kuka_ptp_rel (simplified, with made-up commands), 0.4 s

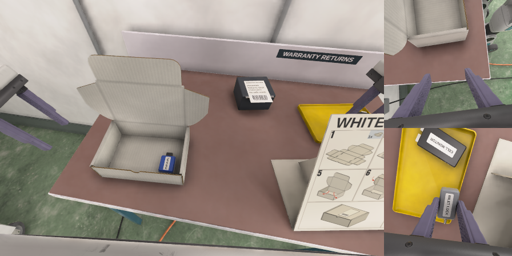R joints 107 63 -117 76 101 -80 90, 500 -475 91, 1 0 -100, -99 -17 -1, 37. L joints 100 84 -100 103 110 -84 -76, 387 384 120, -1 -34 -94, -100 5 0, 70. Torso joints 385. Head 3 53. Camera 143 4 495, 60 3 -80, 5 -100 0

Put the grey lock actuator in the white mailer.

R: PTP_REL {A1 2.76, A2 -5.65, A3 2.72, A4 8.00, A5 0.87, A6 -3.31, A7 2.19}
R: GRIP(27.1)
L: PTP_REL {A1 0.22, A2 0.10, A3 0.18, A4 0.11, A5 0.06, A6 -0.32, A7 0.14}
SET_torso({t1 -2.0})
